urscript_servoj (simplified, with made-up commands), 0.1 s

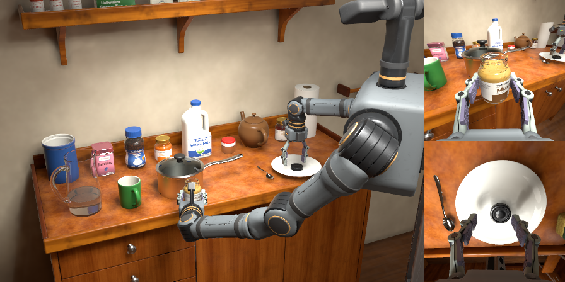R joints -3 61 77 63 -81 -142, 402 -566 47, 0 1 -100, -76 -65 -1, 72. L joints 32 -10 37 88 -58 69, 632 -96 91, 40 -91 -9, -91 -41 0, 58. Torso joints 844. Camera 4 1212 925, 36 -84 -40, -92 -39 -1
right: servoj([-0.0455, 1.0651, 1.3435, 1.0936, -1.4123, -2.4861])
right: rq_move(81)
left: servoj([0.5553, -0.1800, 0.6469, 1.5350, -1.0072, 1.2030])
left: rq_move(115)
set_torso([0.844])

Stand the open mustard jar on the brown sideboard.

right: servoj([0.0764, 0.9672, 1.4055, 1.0217, -1.5607, -2.3596])
left: servoj([0.5560, -0.1793, 0.6463, 1.5368, -1.0080, 1.2025])
left: rq_move(138)
